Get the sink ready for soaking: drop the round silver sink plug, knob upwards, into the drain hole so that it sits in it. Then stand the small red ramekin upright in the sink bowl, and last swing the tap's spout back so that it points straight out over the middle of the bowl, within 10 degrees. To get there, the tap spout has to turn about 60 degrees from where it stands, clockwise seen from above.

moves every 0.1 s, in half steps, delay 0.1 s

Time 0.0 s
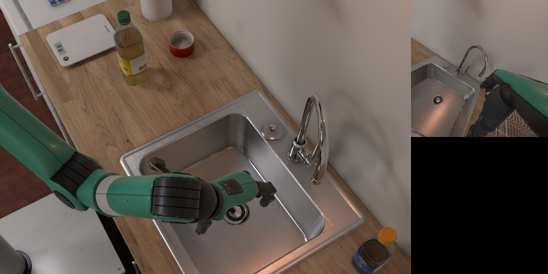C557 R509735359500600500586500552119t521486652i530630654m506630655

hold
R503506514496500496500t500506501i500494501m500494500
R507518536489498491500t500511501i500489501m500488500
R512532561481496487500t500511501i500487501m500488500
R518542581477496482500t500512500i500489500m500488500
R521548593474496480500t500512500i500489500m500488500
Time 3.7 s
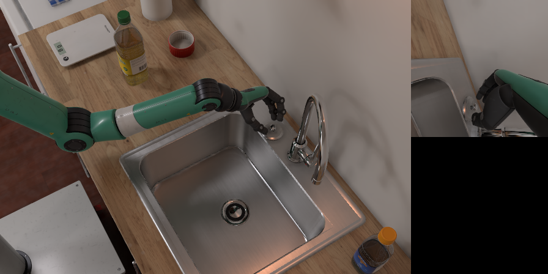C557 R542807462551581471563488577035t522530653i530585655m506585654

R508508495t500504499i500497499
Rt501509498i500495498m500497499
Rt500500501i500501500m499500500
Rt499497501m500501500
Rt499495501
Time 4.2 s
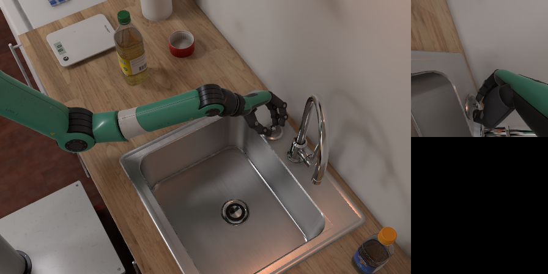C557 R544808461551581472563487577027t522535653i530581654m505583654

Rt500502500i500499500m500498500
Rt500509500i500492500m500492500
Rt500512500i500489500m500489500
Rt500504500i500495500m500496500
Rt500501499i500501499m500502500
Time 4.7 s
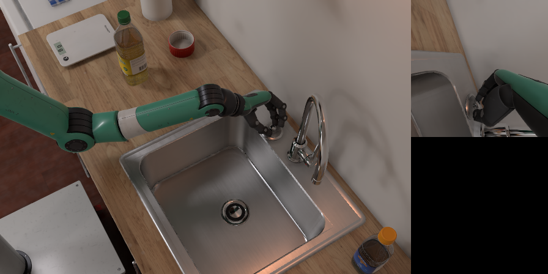C557 R544808461551581472563487577016t521540654i530577655m506576654

Rt501506497i500498498m500502499
Rt501512496i500494498m500499499
Rt501510497
R500498500t501509498i500492498m500497500
R498486498i500491498
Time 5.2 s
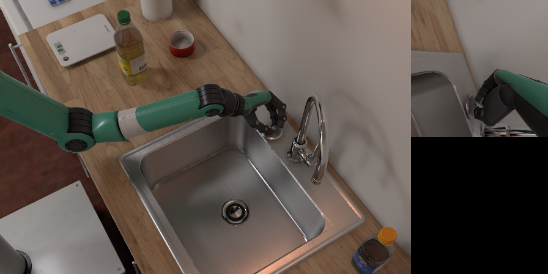C557 R544808461551581472563487577014t521543652i530578654m506577653

R496470496t502509498
R493460488t502510497i499490497m500498499
R491458483
R493472486
hold
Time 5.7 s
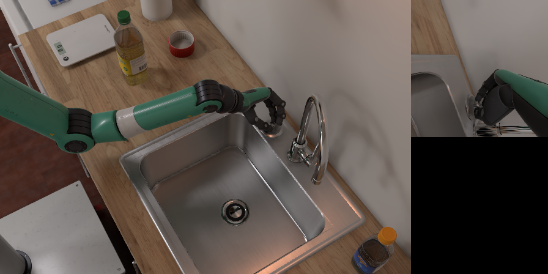C557 R542800459551581472563487577012t521543652i530577654m506574653

hold
hold
R482502477
R464508450
R453520433498500502500
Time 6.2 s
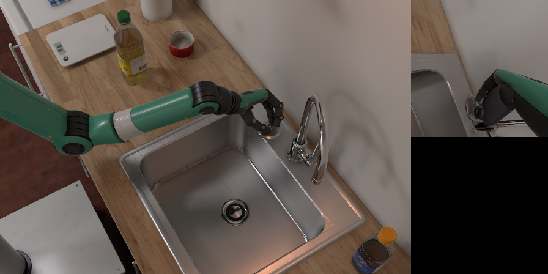C557 R539800455551581472563487577012t520543652i530577654m506573653

R449532428496500504500
R453550429494500504500
R463568437492500505500
R472580442492500507500
R476584446494500504500t504510497i500490497
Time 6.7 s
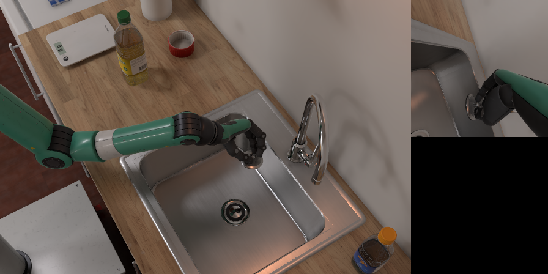C557 R527813436549581468563493578012t520543652i530577654m506573653

R478584447496500504500
R474582446496500504500
R474578444496502502500
R472578444
R477572454498500500500
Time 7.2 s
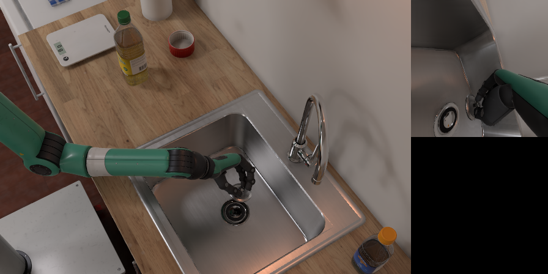C557 R520836421546582465563497577012t521543652i530577654m506573653

R479564465
R489548481
R496534494
R500522500
R500512500
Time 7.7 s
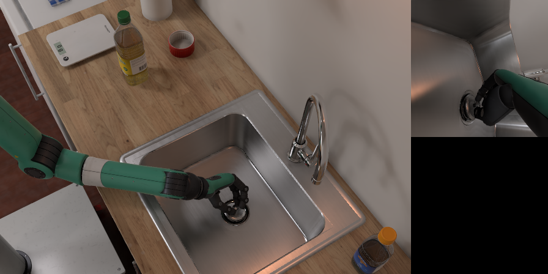C557 R516850414546582465563498578012t521543652i530577654m506573653

R500506500
hold
hold
Rt502509498i499493498
Rt501503499i500498499
R500500502t500499500i500501500m500501500
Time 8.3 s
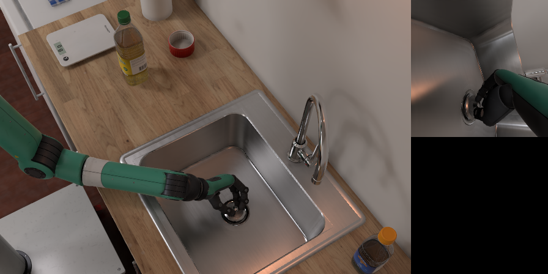C557 R516851414546582465563498578013t522541652i530576654m506573653

R500496502t500499500m500502500
R498482502t500499500i500502500m500503500
R494466506500498500500t500498500i500503500m500503500
R491444521498492496500t500494500i500506500m500506501
R489426535497484490500t500488500i500512500m500512501
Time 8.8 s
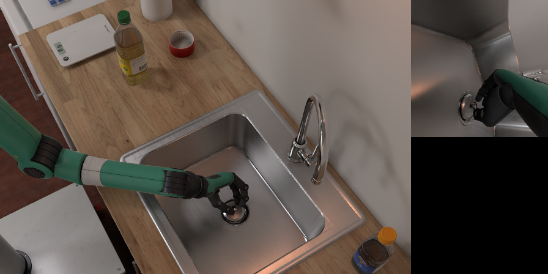C557 R516847415546582465563498578018t521539653i530578654m506576653

R488418549497476486500t500484500i500516500m500517501
R488418561497472486500t500481500i500518500m500519501
R487422569497470486500t500481501i500518501m500519501
R487424571499468484500t500481500i500518500m500519500
R486430577499466486500t500481500i500518500m500519500
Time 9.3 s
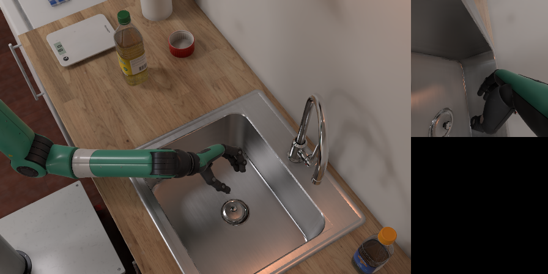C557 R513823432564573476541494591069t521514653i530604655m506602654

R486436581499466488500t500484500i500514500m500516500
R484442585499466488500
R482446588501466490500m500504500
R481452592501464492500
R479458594499464492500
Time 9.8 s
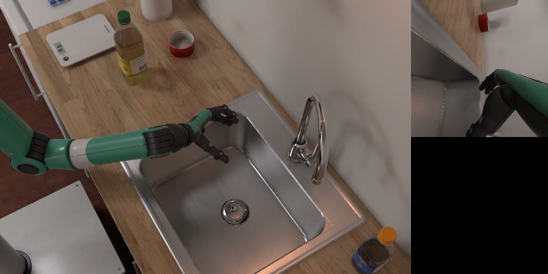C557 R509808453575566496513492599106t521495653i530621655m506621655

R475462596498466494500
R473468596498466496500
R471472596498464496500
R469476599498464498500
R467480597498466498500
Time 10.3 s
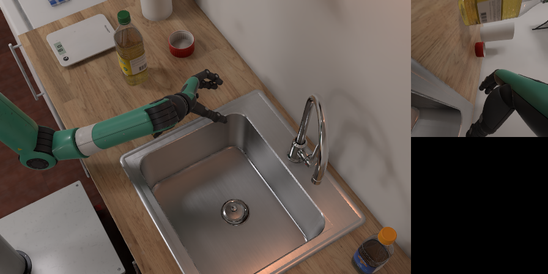C557 R501797483576562521477495597106t521495654i530621655m506621654

R463484597496466498500
R459486595494466498500
R457488595494466500500
R455490594496466500500
R453490592496464498500
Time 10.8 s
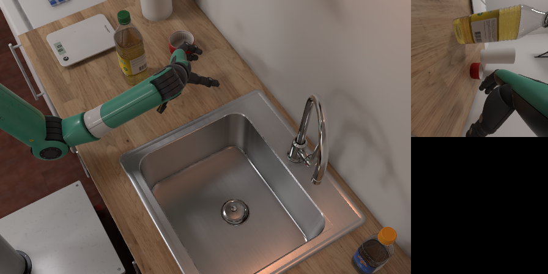C557 R491794508568562539450500587106t521495654i530621655m506621654

R450492590494464498500
R448492590494466498500
R448496588494468496500
R450502580494468496500
R462510559496476498500
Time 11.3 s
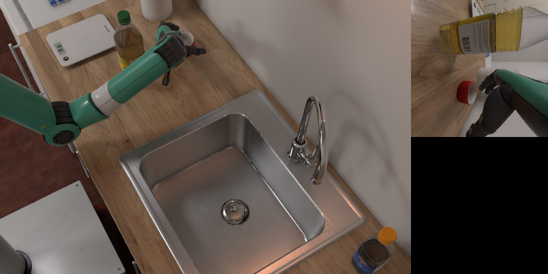C557 R475792536553564556424508564106t521495654i530621655m506621654

R477516538498484500500
R489510519
hold
hold
R500518502t500502500i500498500m500498500
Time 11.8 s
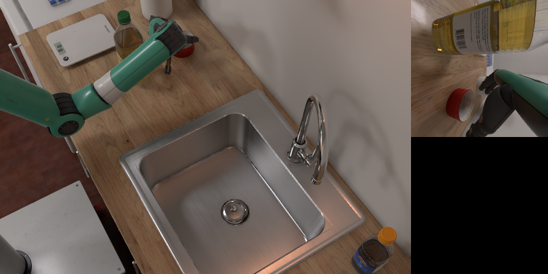C557 R470794544548564560418509556106t521495654i530621655m506621654

R500538504t500501500i500499500m500499500
R500548506t500506501i500496501m500497500
R502548506t500499500i500501500m501500500
R502540506t500504500i500497500m500498500
R502528504t500499499i500501499m500499500
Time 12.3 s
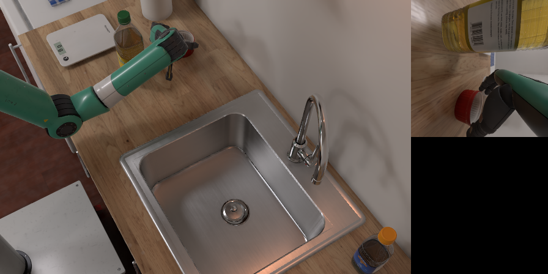C557 R471805545547564560418509556101t521498654i530619655m506619654

R500514502t500501500i499500500m500498500
R500504500t500498500i500501500m500501500
Rt500499500m500501500
Rm500501500
Rt500501500i500499500m500497500
Rt500506500i500493500m500491500
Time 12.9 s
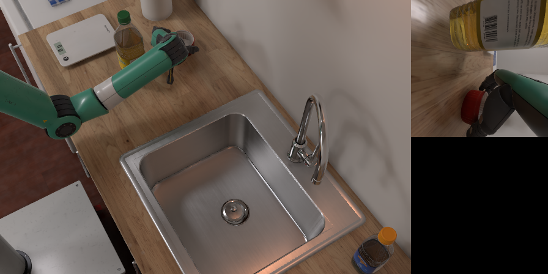C557 R471808545548564560418509556101t521497654i530618655m506619654

Rt500510500i500490500m500488500
Rt500510500i500490500m500488500
Rt500497500i500490500m500495500
Rt500501500i500501500m500499500
Rt500510500i500498500m500499499
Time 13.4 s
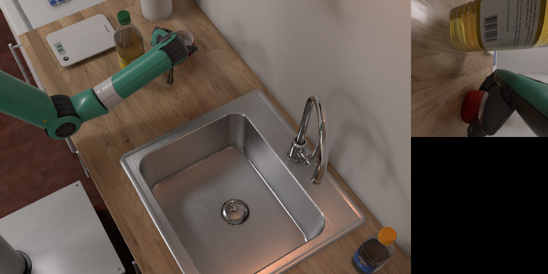C557 R471808545548564560418509556085t521502654i530607655m506607655

Rt501520500i500496500m500496499
R500498500t500518500i500492500m500494499
R500486500t500517500i499489500m500491500
R502472498i499488500
R504460494
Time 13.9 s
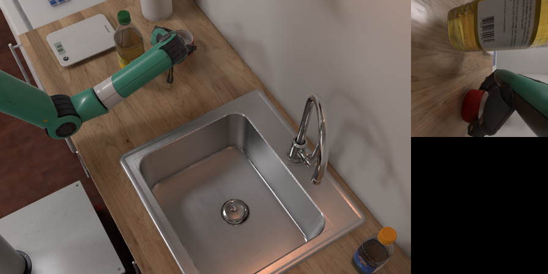C557 R471805545548564560418509556082t522506654i530609655m506608655

R503458490t500517500i500489500m500491499
R503472492
R502490496
hold
hold
R514502471500502500500
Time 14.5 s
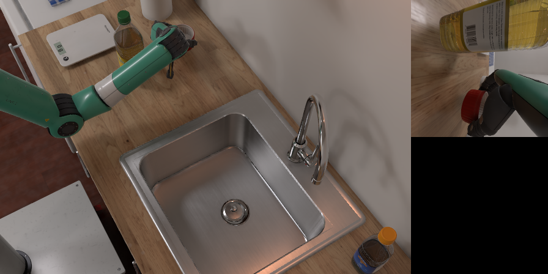C557 R472799544547564560418509556082t522506654i530608655m506607655

R528504440500506500500
R540506419502508500500
R545506408500510500500t499518500
R547506402500512500500
R547504402500512498500
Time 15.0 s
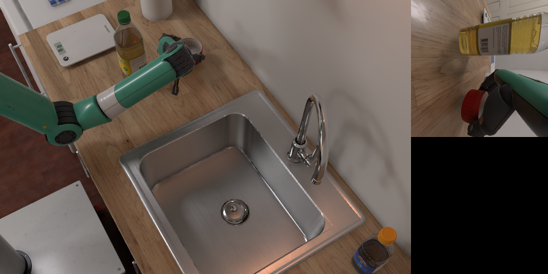C557 R481800524551564557422508561082t522506654i530608655m506607655

R547502402498512500500
R547500404498514500500
R549498404500514500500
R549498404500512500500
R549496404498512500500
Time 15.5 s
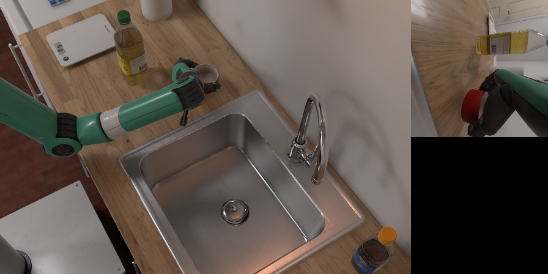C557 R493801499557564552428508569082t522506654i530608655m506607655

R547496404498512500500
R547498404498512498500
R547502402500512498500
R545510402500514500500
R543522407498514500500
